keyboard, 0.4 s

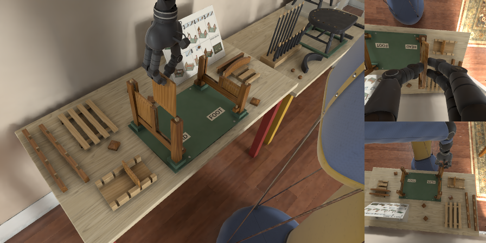R -48 502 603, -6 100 -6, -73 -9 -67, 2, tips 0 -13 176, 15 11 177, -15 11 178. Base. Camera 1694, 2 77 64, 100 -2 0

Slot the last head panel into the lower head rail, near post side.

> a3 f8 x2
